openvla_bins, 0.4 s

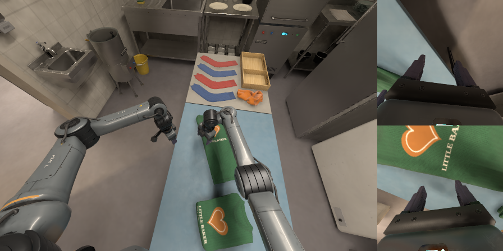R 94 77 776, -6 53 84, 59 70 -40, 72. L -110 72 779, 5 46 89, -59 -70 40, 72. Base. Head 17 60. Camera 797, 0 -50 -87

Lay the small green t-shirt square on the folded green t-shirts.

134 128 129 128 129 130 195 136 129 128 128 129 130 194 128 128 128 128 128
